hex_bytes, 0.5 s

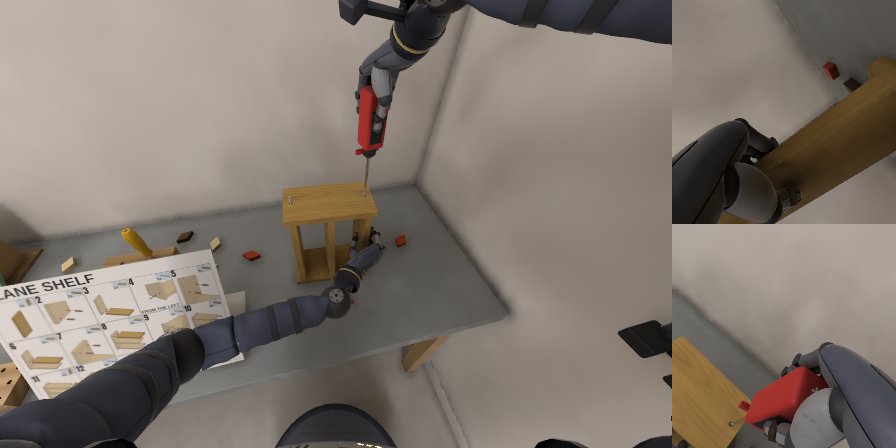R 67 198 454, -1 100 -2, -34 1 94, 35, tips 15 23 124, 21 73 125, 3 74 125, -12 64 121, -28 68 109. L 73 529 448, -15 -1 99, -99 0 -15, 10, tips 16 -33 124, 21 -58 125, 5 -58 126, -12 -58 122, -28 -58 109. Base. Head 0 47. Camera 671, 0 73 68, 100 0 0

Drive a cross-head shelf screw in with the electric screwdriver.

7F880B892800800800CA6800800800800800800800800800800800800800800800800800800800800800FFF7F28368278067E8805800800800800800800800800800800800800800800
